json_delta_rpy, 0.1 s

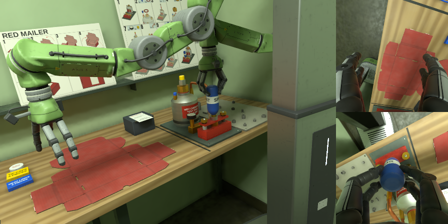R 227 149 193, -1 0 -100, 23 97 0, 29, tips 19 -23 146, 18 22 146, -18 23 146, -18 -22 146. L 73 764 179, 0 0 -100, 92 40 0, 126, tips 18 74 147, 18 -74 147, -18 -74 147, -18 74 147. Base. Camera -633 701 458, 88 -35 -31, -41 -91 -12

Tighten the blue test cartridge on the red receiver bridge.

{"right": {"rotation": {"roll": 0.0, "pitch": 0.0, "yaw": 0.2}, "grip": 0.12, "thumb": {"thumb_x": -0.4, "thumb_y": -8.0, "thumb_z": 3.0}, "index": {"index_x": 0.0, "index_y": 11.0, "index_z": 4.5}, "middle": {"middle_x": 0.0, "middle_y": 11.5, "middle_z": 5.0}, "ring": {"ring_x": 0.0, "ring_y": -11.5, "ring_z": 5.0}}}
